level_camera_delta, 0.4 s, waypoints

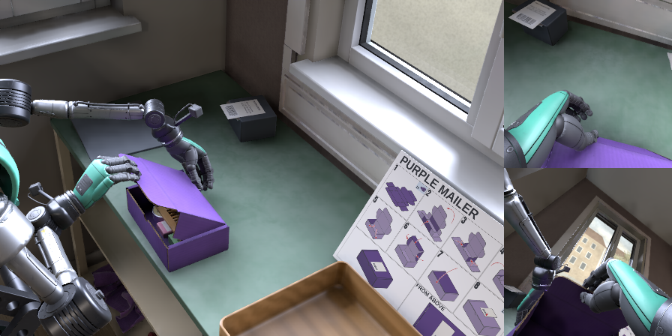R -229 937 1157, 74 31 60, 26 -95 16, 0, tips 15 38 124, 21 51 125, 4 52 125, -13 52 122, -28 53 110. L -72 1080 1282, 32 70 -63, -44 -48 -76, 28, tips 16 -26 124, 21 -69 126, 4 -70 125, -12 -70 122, -28 -72 109. Base. Camera 1141, 3 62 78, 100 -5 0

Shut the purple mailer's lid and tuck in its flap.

R504509502517501475500t502514495i499494498m500498499r500499500l502496498 L500501499500500500504t498504500m500500500l500500500 B500500500
